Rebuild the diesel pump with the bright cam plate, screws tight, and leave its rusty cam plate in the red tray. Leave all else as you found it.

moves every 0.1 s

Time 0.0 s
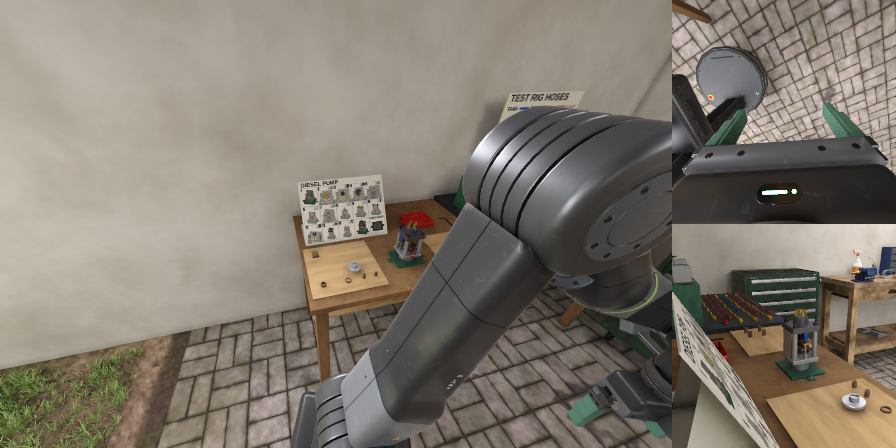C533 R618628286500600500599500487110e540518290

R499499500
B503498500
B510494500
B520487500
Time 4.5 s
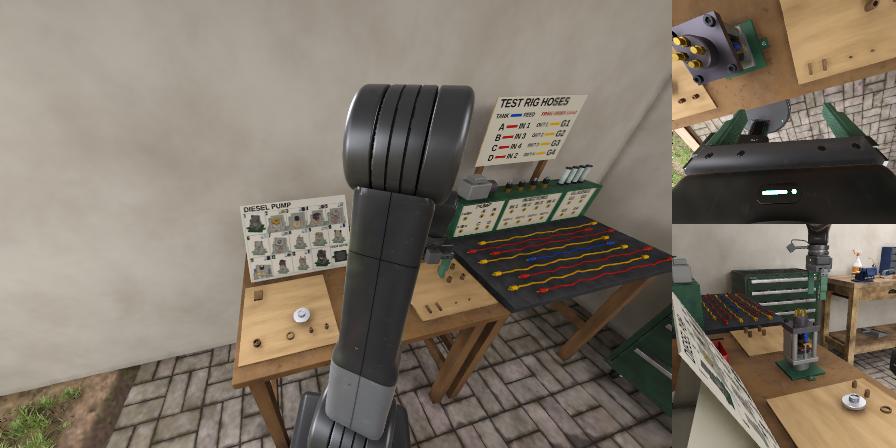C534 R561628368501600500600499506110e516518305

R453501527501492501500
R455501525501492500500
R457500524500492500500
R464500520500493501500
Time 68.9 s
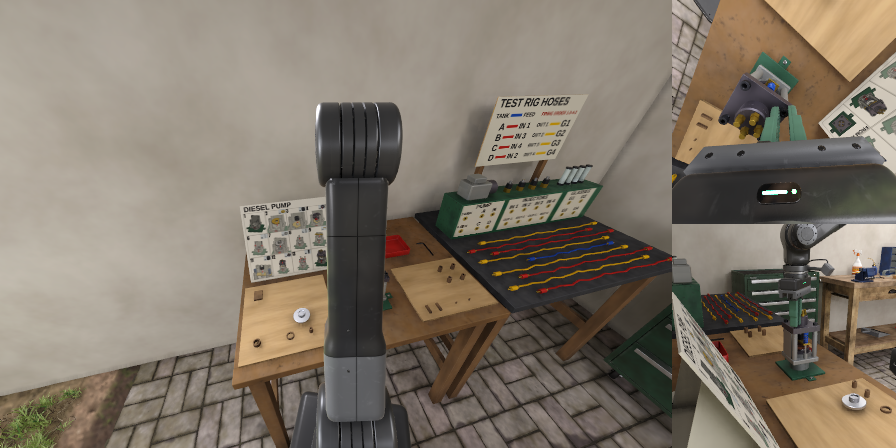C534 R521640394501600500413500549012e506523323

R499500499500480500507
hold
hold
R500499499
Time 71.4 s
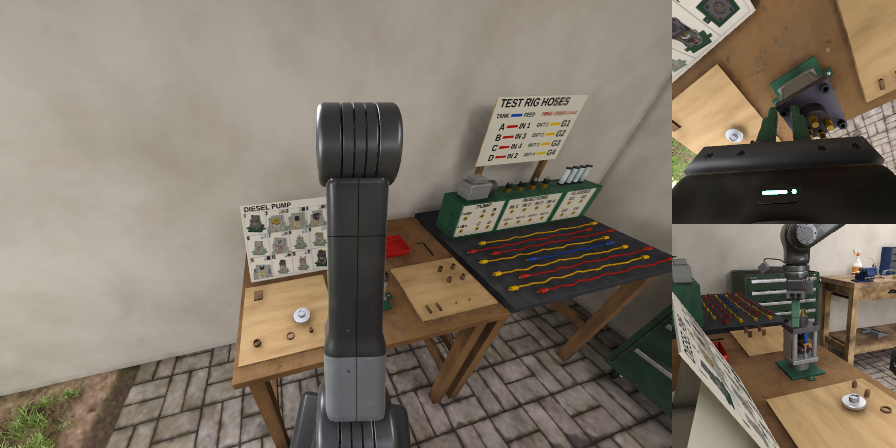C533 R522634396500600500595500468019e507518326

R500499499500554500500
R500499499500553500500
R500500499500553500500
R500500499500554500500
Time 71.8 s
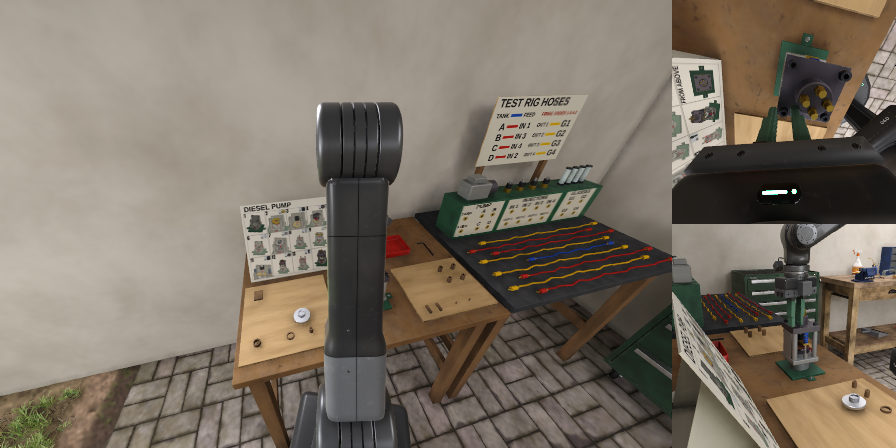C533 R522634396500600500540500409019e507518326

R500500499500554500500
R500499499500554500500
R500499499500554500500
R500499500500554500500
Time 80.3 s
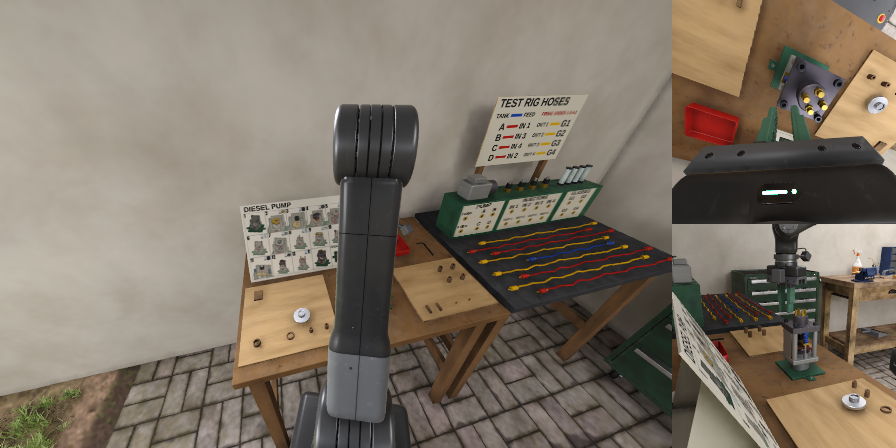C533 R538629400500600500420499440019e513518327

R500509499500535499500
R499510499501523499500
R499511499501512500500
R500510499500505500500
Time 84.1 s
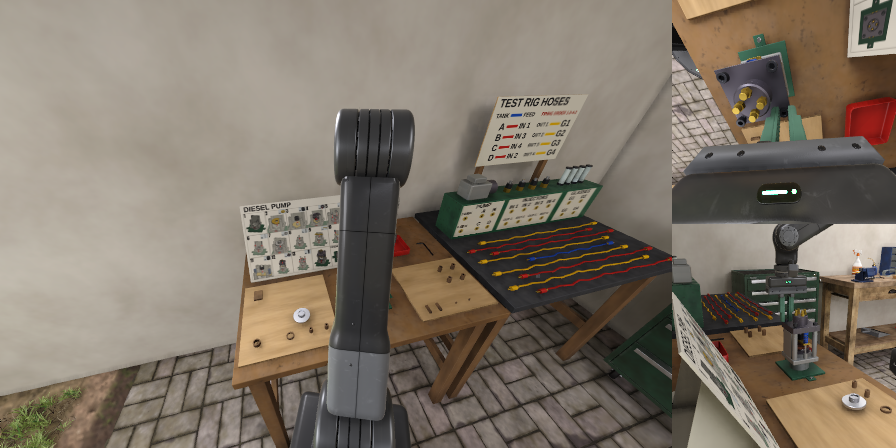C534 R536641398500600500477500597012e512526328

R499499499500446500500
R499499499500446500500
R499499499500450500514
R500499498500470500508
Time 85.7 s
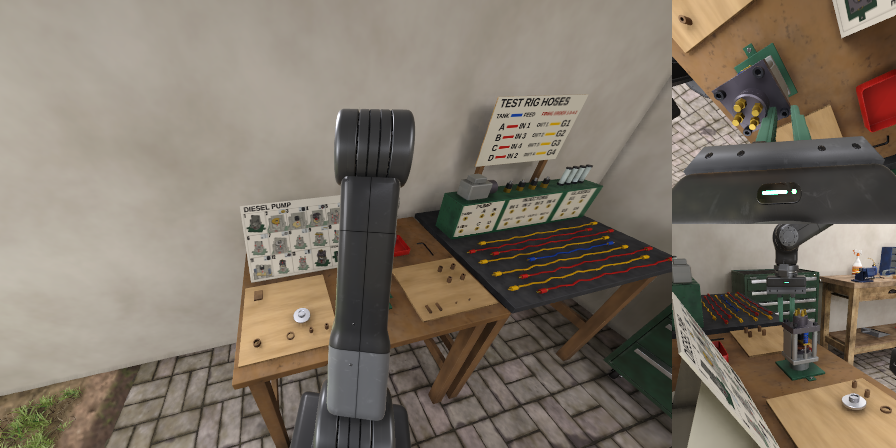C534 R536641397500600499526501597020e513526328

R500499499501554500500
R500499499501554500500
R500499499500553500500
R500499499499553500500
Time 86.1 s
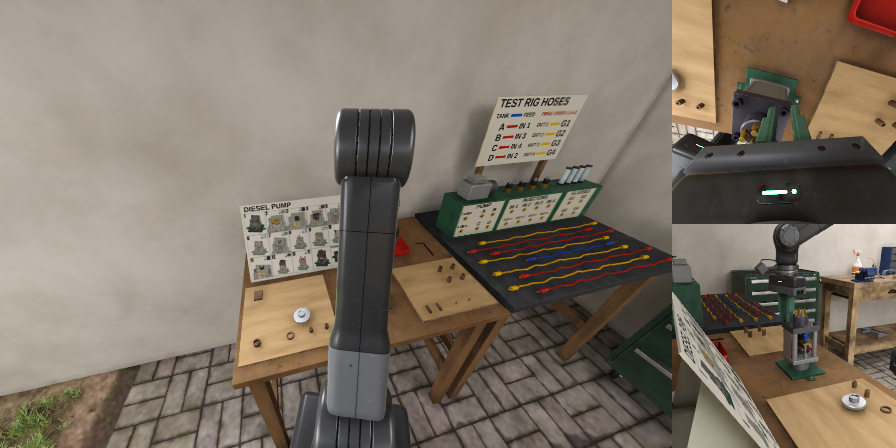C533 R538635400500600500589500546020e513520331

R499500499500554500500
R499500499500554500500
R500499499500554500500
R500499499500554500500
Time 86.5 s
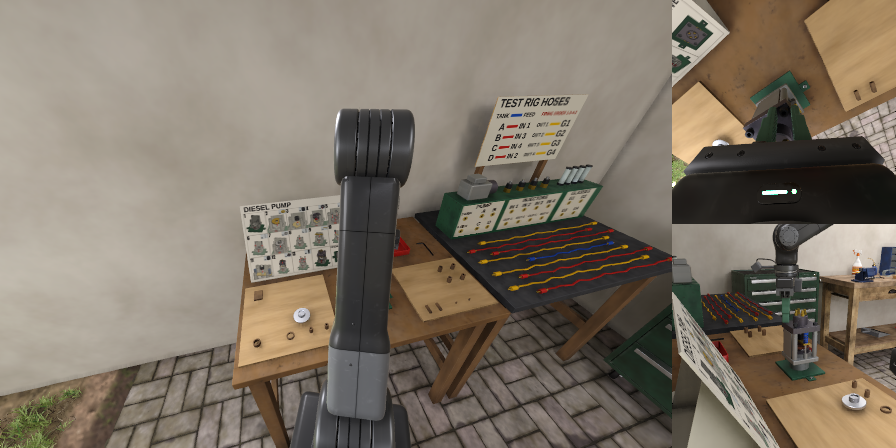C533 R537635400500600500594500465020e513520331

R500499499500554500500
R500499499500554500500
R500500499501553500500
R500500499501553500500
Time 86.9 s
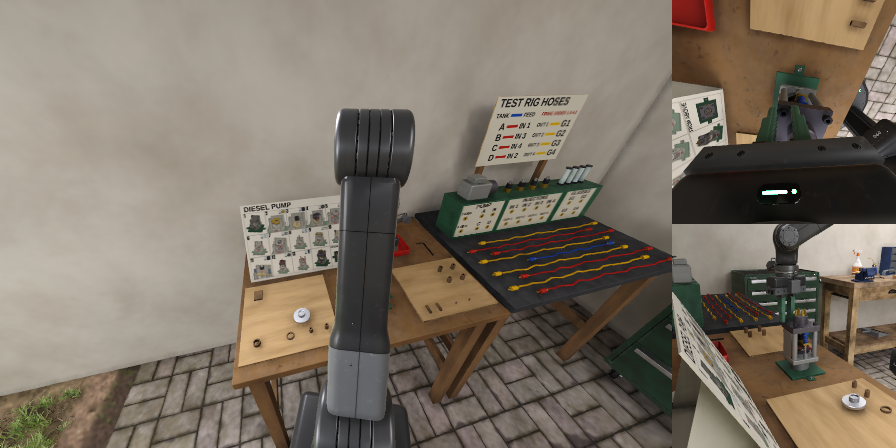C534 R536641397500600500538500408020e513526328

R500499499500554500500
R500499499500554500500
R499499499500554500500
R499499499500554500500
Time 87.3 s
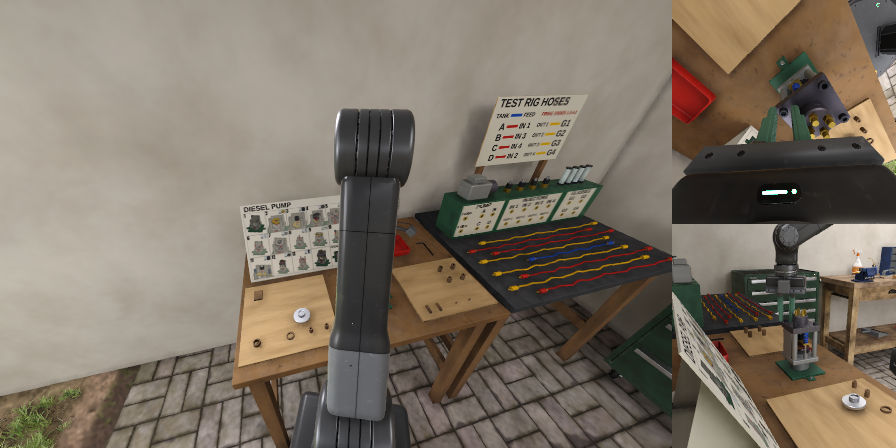C534 R536641397500600500467500406020e513526328

R500499499500554500500
R500500499500553500500
R500500499501550500500
R500499499501531500500
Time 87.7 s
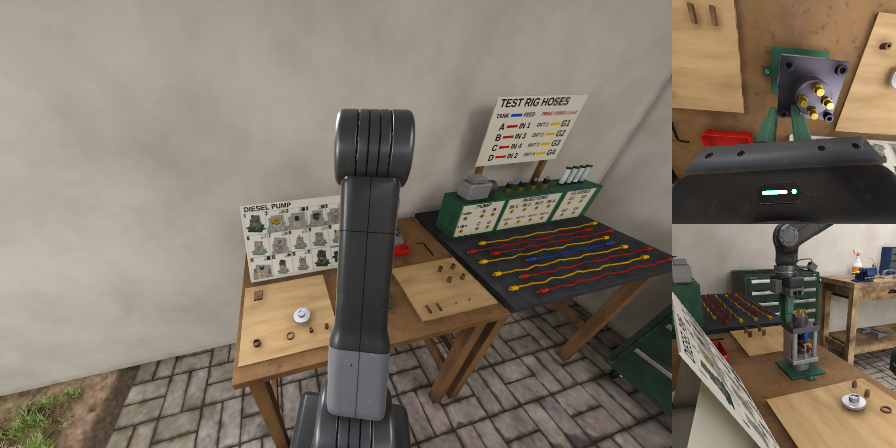C534 R536641397500600500407500464020e513526328

R500499499500510500500
hold
hold
R500499499500500500481
hold
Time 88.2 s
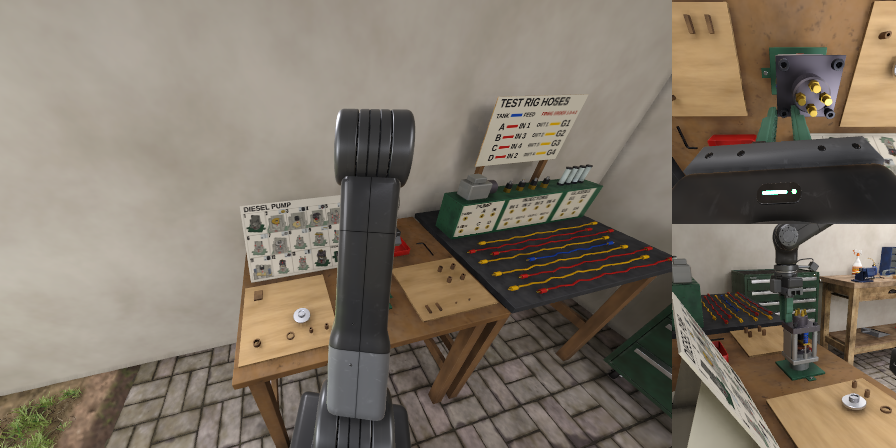C534 R536641398500600500406500467020e513526328

hold
hold
hold
hold
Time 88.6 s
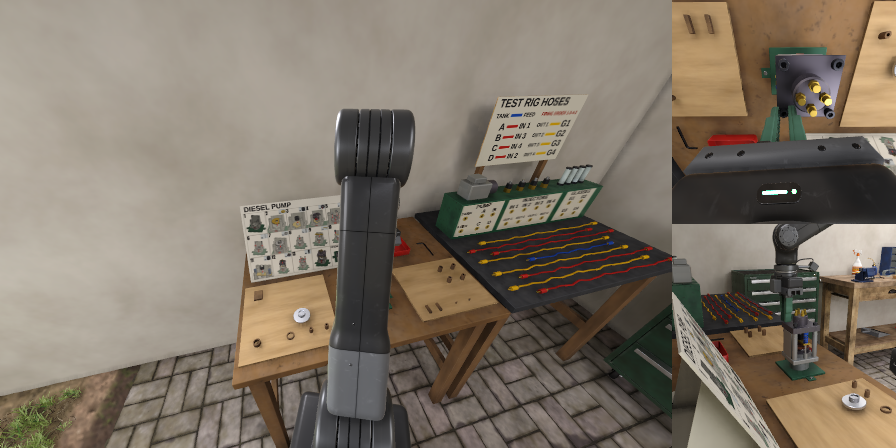C533 R538635400500600500405500468012e513520331

R500499499500496500500
R500499499500477500500
R500499499500456500500
R500499499500448500500
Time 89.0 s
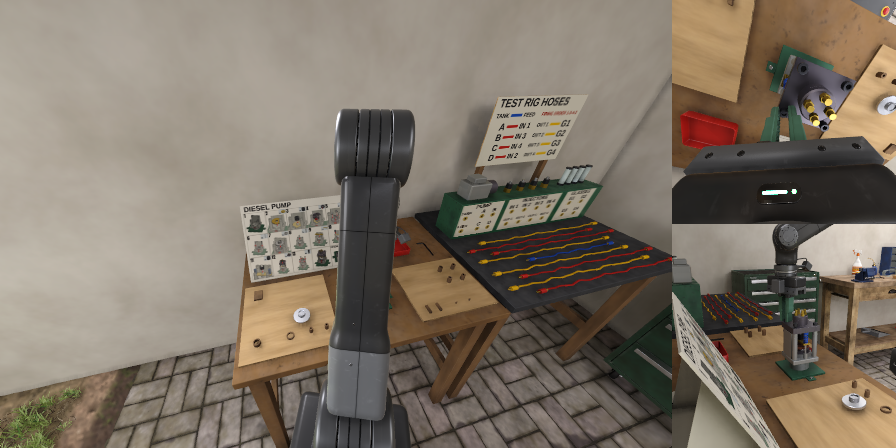C533 R538635400500600500429500430012e513520331

R499499499500447500500
R499499499500446500500
R499499499500446500500
R500499499500446500500
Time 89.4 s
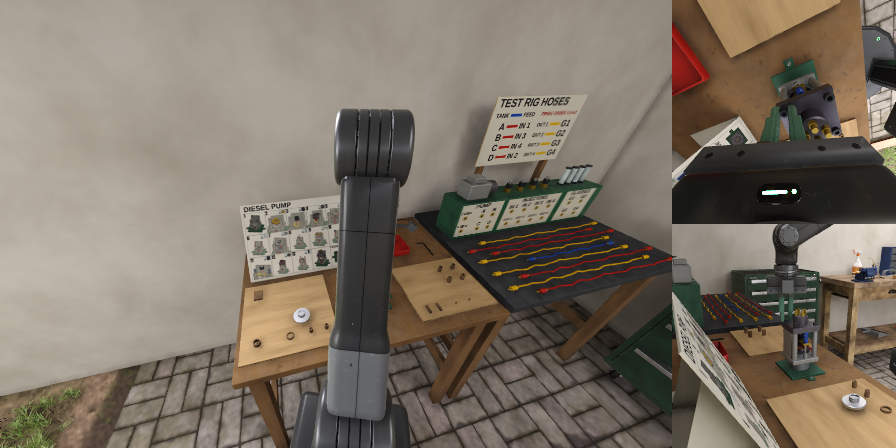C534 R536641398500600500494500400012e512526328

R500499499500446500500
R500499499500446500500
R499499499500446500500
R499499499500447500500
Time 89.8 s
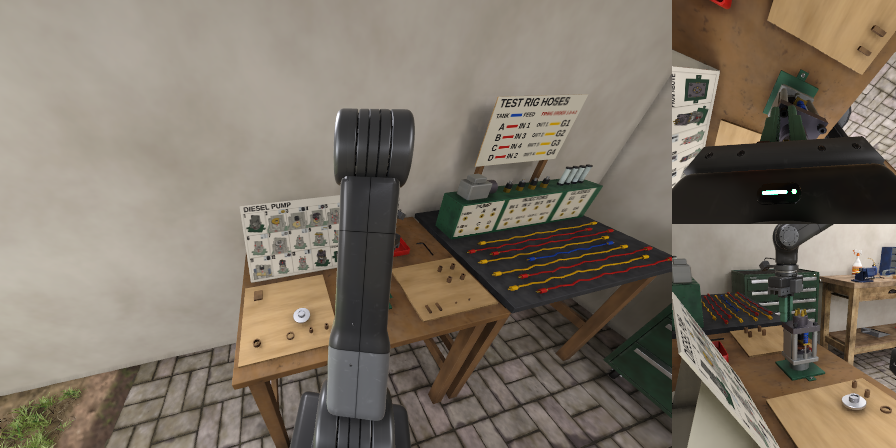C534 R536641398500600500570500429012e512526328

R499499499500447500500
R499499498500446500500
R500499498500446500500
R500499498499446500500
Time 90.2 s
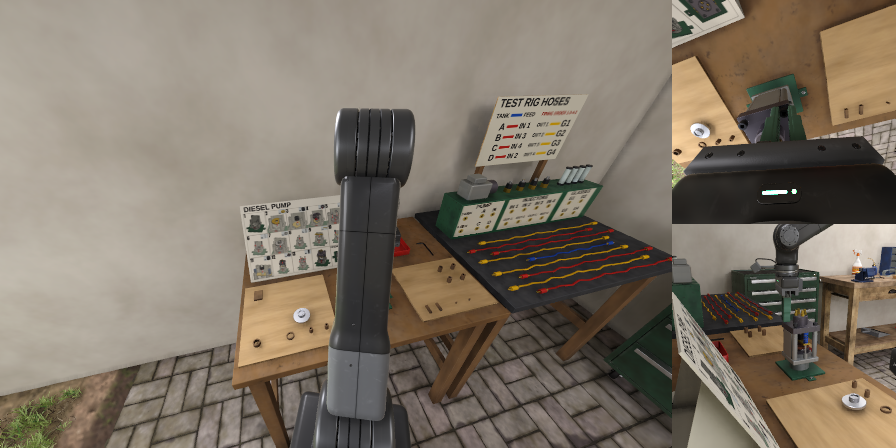C534 R536641398500600500599500514012e513525328

R500499498499446500500
R499499498500446500500
R499499498500446500500
R500499498500447500500
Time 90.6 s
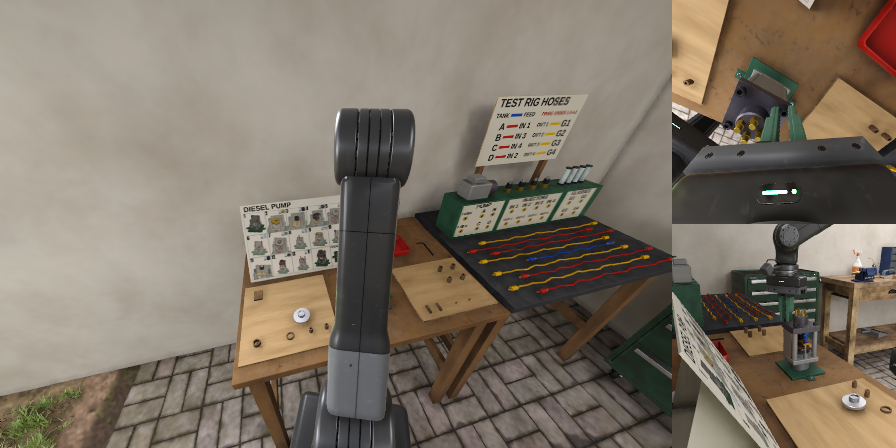C534 R536641397500600500556500583012e512525327

R500499498500447500500
R500499499500446500500
R500499499500446500500
R500499499500446500500
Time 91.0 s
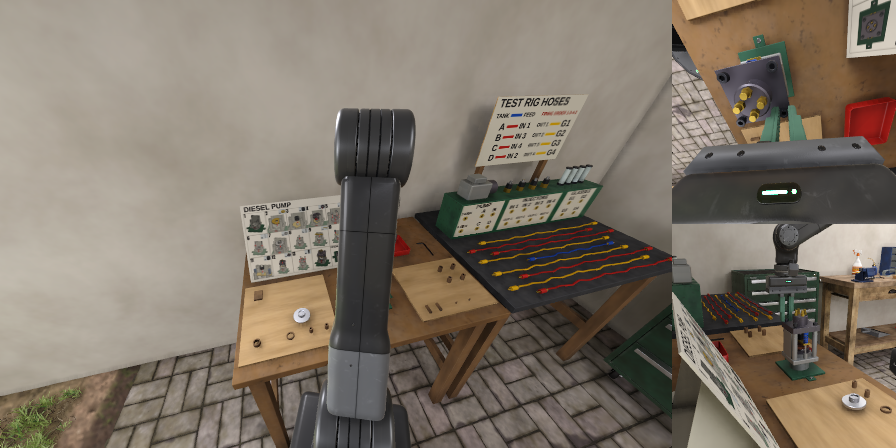C534 R536641398500600500477500597012e513526328

R500499499500446499500
R500499499500446499500
R500499499500450500514
R500499499500470500508
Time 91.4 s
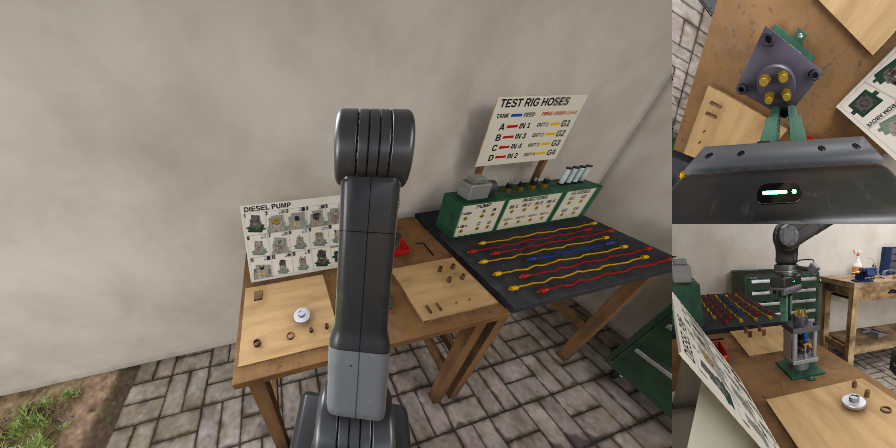C533 R537635400500600500417500556012e513520331

R500499499500490500500
hold
hold
hold
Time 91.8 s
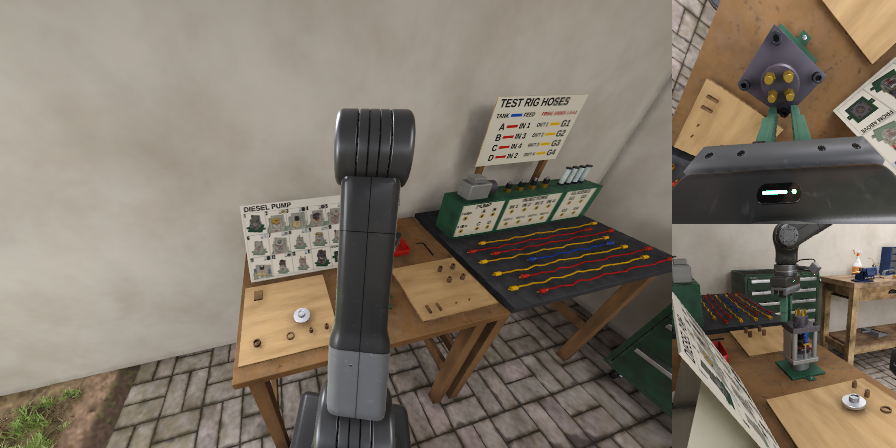C534 R536641398500600500415500552020e513526328

R499500499500504500500
R499500499500523500500
R500499499500543500500
R500499499500552500500
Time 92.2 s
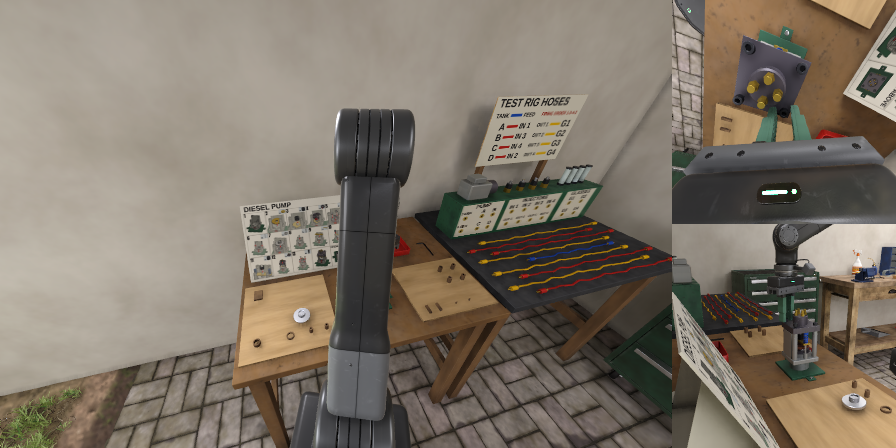C533 R537635400500600500446500584020e513520331

R500499499500554500500
R500499499500554500500
R500499499500554500500
R500499499500554500500
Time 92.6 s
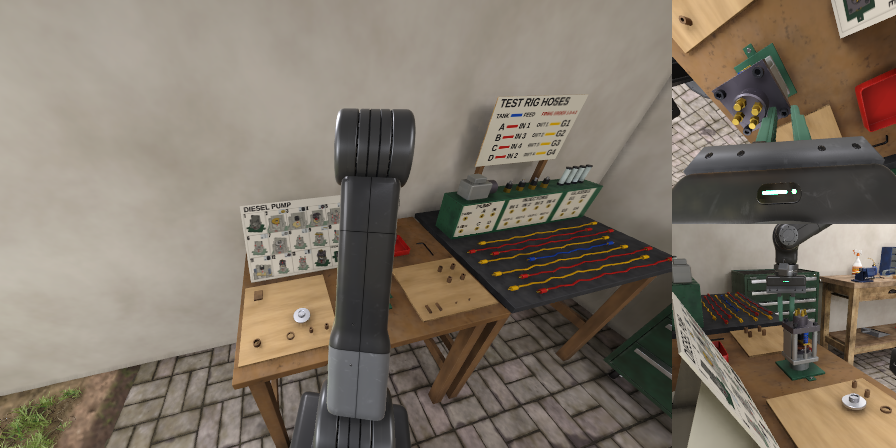C534 R536641398500600500526500597020e513526328

R500500499500554500500
R500500499500554500500
R500499498500553500500
R499499498500553500500
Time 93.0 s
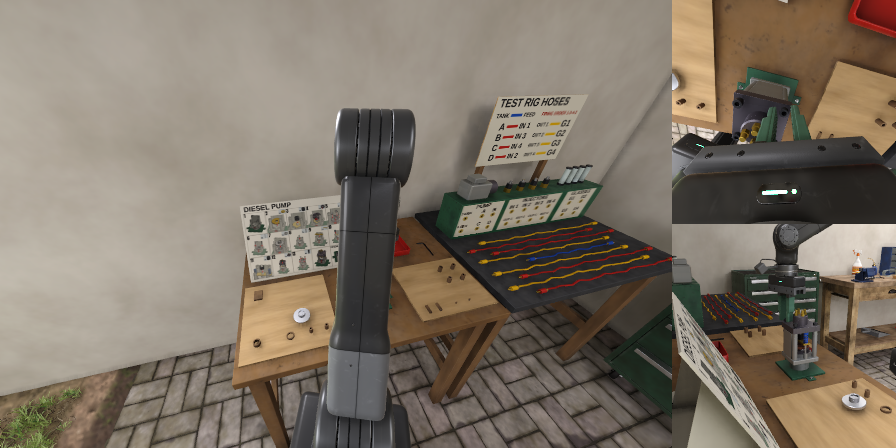C534 R536641397500600500583500555020e513526328

R499499499500554500500
R500500499500554500500
R500500499500554500500
R500499499500554500500
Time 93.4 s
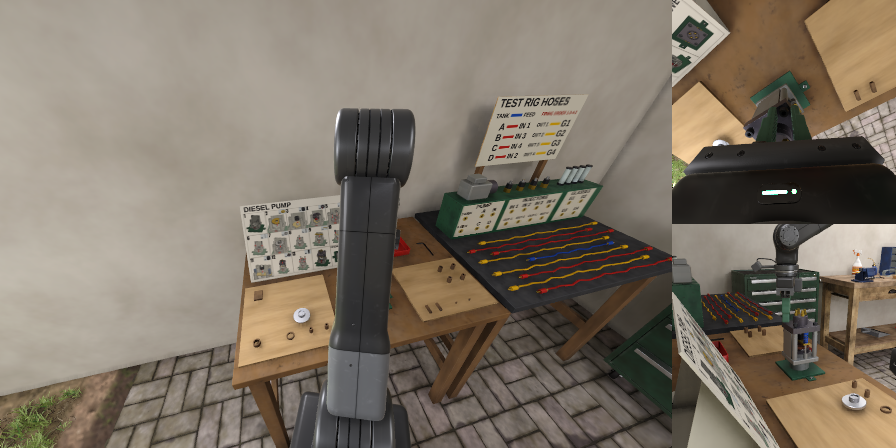C534 R536641397500600500594500466020e513526328

R500499499500554500500
R500499499500554500500
R500499499500553500500
R500500499500553500500
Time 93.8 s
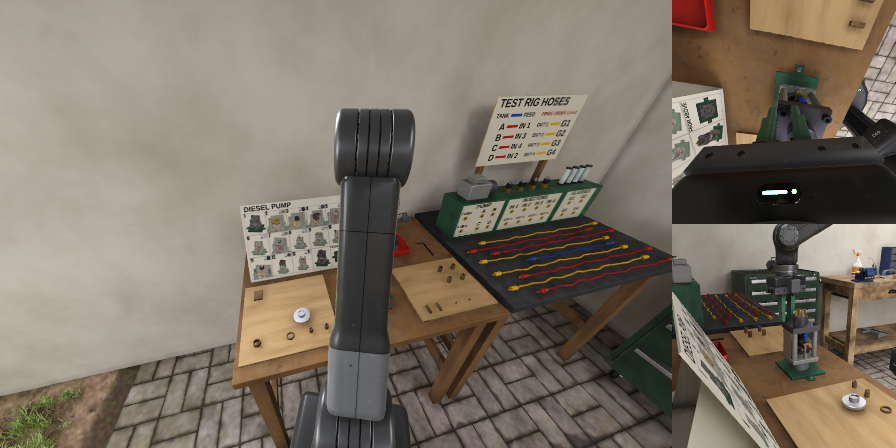C534 R536641397500600500548500412020e513526328

R499500499500554500500
R499499499501554500500
R500499499501554500500
R500499499500554500500
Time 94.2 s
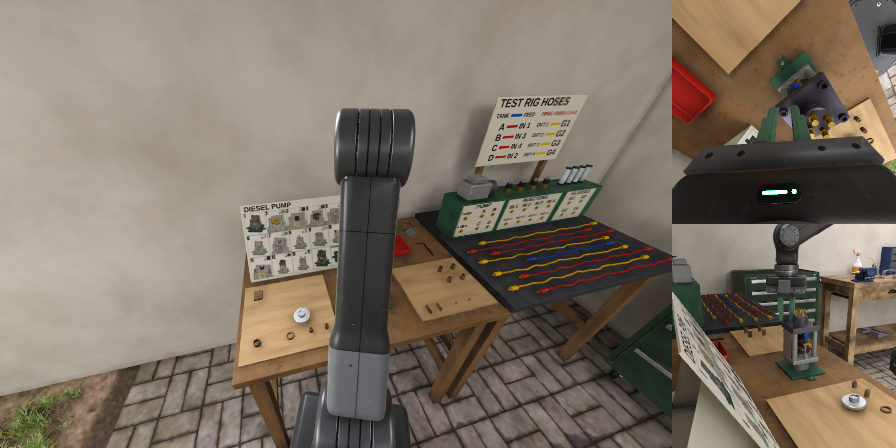C533 R537635400500600500466500406020e513520331

R500499499500554500500
R500499499500553500500
R500500499500550500500
R500500499500531500500
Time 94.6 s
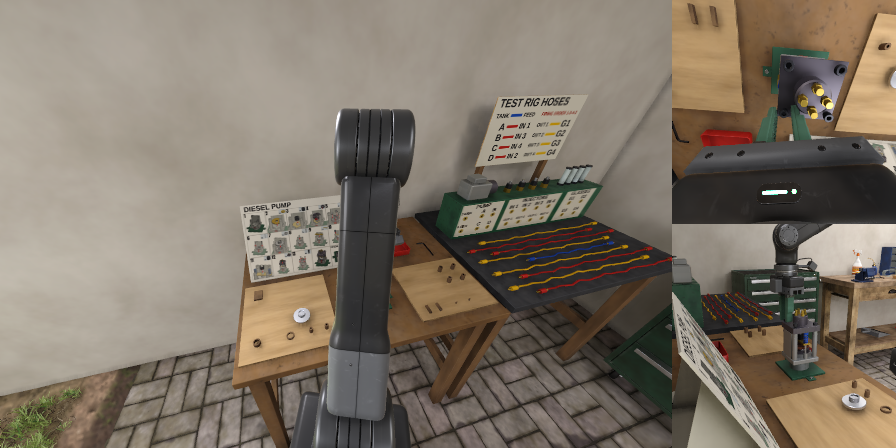C534 R536641397500600500407500464020e513526328

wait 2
R500499499500500500500
hold
R499499499501500500481
hold
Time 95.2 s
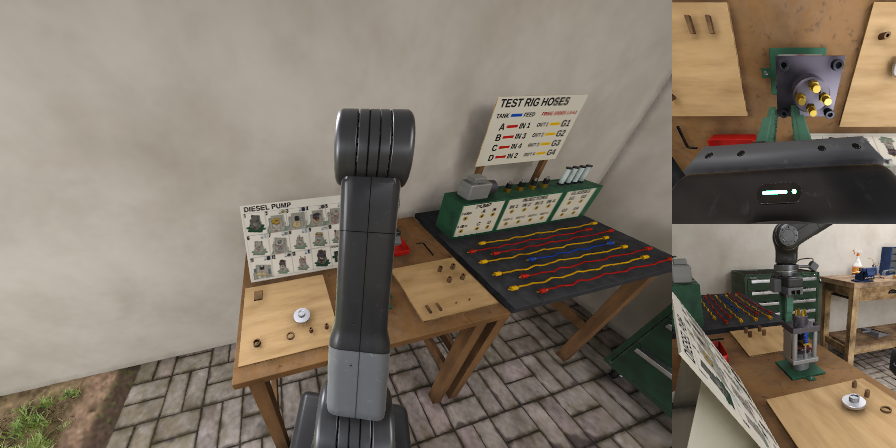C534 R536641397500600500406500467020e513525328

hold
R500500499
hold
hold
